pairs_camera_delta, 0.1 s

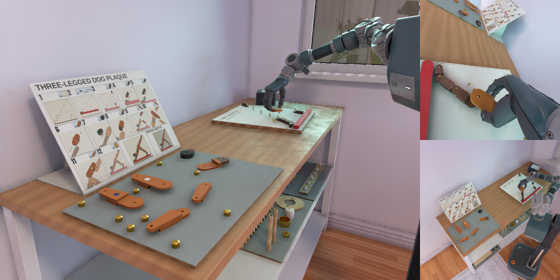R 295 -149 1432, -2 95 30, -91 11 -40, 36, tips 15 21 124, 24 72 125, 6 72 125, -10 43 56, -22 42 51. Base. Camera 368, 0 -95 -31

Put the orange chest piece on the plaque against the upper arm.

position x=+3 y=+4 z=+6 rotation rx=+0.1 ry=-0.4 rz=-0.4 grip=-15 thumb thumb_x=+2 thumb_y=+23 thumb_z=-6 index index_x=-1 index_y=-11 index_z=-3 middle middle_x=+0 middle_y=-12 middle_z=-4 ring ring_x=+0 ring_y=+0 ring_z=+0 little little_x=+0 little_y=+0 little_z=+0 | base forward=+0 left=+0 turn_left=+0.0
